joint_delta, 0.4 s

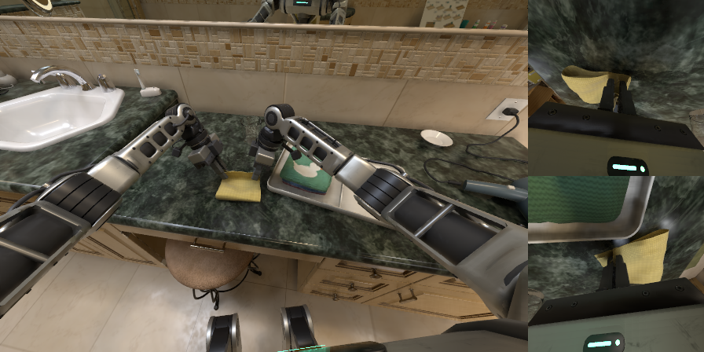R joints 54 9 -49 66 60 -92 -38, 517 -22 26, -6 33 -94, -97 19 13, 2. L joints 61 12 -50 47 -104 93 99, 535 78 25, -22 -42 -88, 95 -30 -10, 9. Torso joints 347. Base. Head -6 48. Camera 118 -8 463, 67 -7 -74, -10 -99 0

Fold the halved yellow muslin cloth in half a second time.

R503495502478503503490501 L506493499478501501490499 B500500500
